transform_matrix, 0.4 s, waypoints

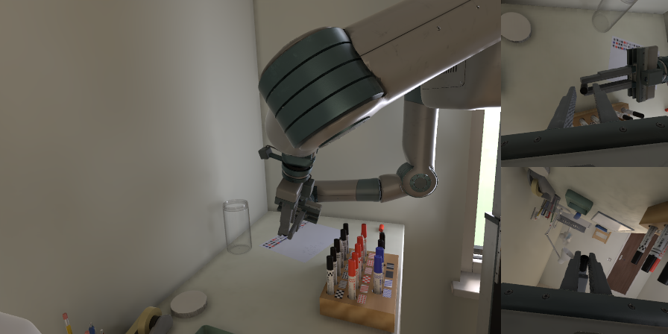R 488 -40 177, 31 94 -14, -92 26 -29, 16. L 484 -20 210, 16 -41 -90, -35 -87 34, 35. Base. Camera 476 742 530, 12 -97 -21, -99 -11 -8
right matrix: 0.236 -0.921 0.311 0.488 -0.223 0.261 0.939 -0.040 -0.946 -0.291 -0.144 0.177; gripper: 0.016
left matrix: 0.922 -0.353 0.158 0.484 -0.265 -0.873 -0.409 -0.020 0.282 0.335 -0.899 0.210; gripper: 0.035
base: 0.000 0.000 0.000

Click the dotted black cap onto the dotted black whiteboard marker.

right matrix: 0.238 -0.920 0.311 0.489 -0.216 0.262 0.941 -0.040 -0.947 -0.291 -0.136 0.177; gripper: 0.010
left matrix: 0.921 -0.354 0.162 0.486 -0.263 -0.873 -0.411 -0.023 0.287 0.336 -0.897 0.202
